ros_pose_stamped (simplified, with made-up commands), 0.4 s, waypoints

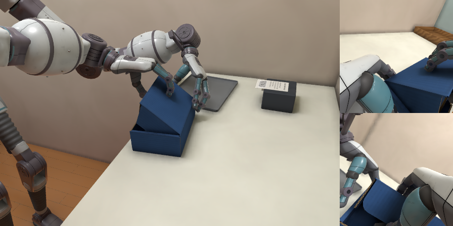R 700 294 932, 42 14 -90, 85 29 44, 62, tips 22 17 153, 30 100 155, 6 100 154. L 729 395 873, -18 -65 -74, -98 17 9, 119, tips 21 13 152, 30 -129 154, 6 -130 155. Base. Camera 1195 -364 1370, -48 70 -53, 84 54 -5
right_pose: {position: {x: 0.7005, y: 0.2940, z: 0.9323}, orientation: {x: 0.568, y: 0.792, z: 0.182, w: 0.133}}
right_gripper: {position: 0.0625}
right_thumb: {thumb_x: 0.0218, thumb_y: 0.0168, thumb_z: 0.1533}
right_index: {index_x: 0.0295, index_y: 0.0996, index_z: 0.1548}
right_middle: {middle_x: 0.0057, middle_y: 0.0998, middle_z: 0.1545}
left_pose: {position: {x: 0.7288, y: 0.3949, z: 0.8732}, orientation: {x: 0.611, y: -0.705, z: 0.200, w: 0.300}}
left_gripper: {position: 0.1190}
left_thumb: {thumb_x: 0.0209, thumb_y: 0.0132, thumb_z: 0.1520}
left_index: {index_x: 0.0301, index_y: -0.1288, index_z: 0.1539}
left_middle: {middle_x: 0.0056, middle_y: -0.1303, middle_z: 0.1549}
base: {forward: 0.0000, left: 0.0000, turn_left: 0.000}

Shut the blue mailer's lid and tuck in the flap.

right_pose: {position: {x: 0.7063, y: 0.3025, z: 0.9252}, orientation: {x: 0.581, y: 0.809, z: 0.077, w: 0.051}}
right_gripper: {position: 0.0480}
right_thumb: {thumb_x: 0.0235, thumb_y: 0.0222, thumb_z: 0.1530}
right_index: {index_x: 0.0304, index_y: 0.0988, index_z: 0.1540}
right_middle: {middle_x: 0.0060, middle_y: 0.0998, middle_z: 0.1549}
left_pose: {position: {x: 0.7278, y: 0.3940, z: 0.8722}, orientation: {x: 0.608, y: -0.707, z: 0.198, w: 0.301}}
left_gripper: {position: 0.1185}
left_thumb: {thumb_x: 0.0211, thumb_y: 0.0132, thumb_z: 0.1524}
left_index: {index_x: 0.0310, index_y: -0.1265, index_z: 0.1553}
left_middle: {middle_x: 0.0057, middle_y: -0.1306, middle_z: 0.1548}
base: {forward: 0.0000, left: 0.0001, turn_left: 0.000}
